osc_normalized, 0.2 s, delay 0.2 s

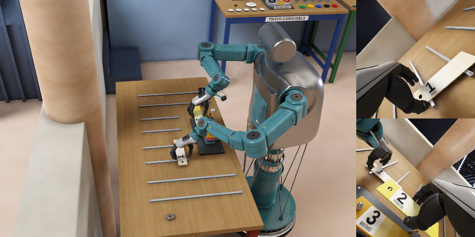R 449 -22 132, 0 0 -100, 100 -1 0, 40, tips 15 19 124, 22 74 125, 4 74 125. L 562 178 42, 0 0 -100, -100 0 0, 51, tips 15 -14 124, 21 -80 125, 4 -80 125. Base. Camera 822 1532 1333, -13 -78 -61, -99 15 2

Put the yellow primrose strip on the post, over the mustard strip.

[-0.059, 0.022, -0.044, 0.000, 0.000, 0.000, 0.48, 0.000, 0.000, 0.000, 0.000, 0.000, 0.000, 0.000, 0.000, 0.000, 0.000, 0.000, 0.000, 0.000, 0.000, 0.000, -0.07, 0.000, 0.000, 0.000, 0.000, 0.000, 0.000, 0.000, 0.000, 0.000, 0.000, 0.000, 0.000]
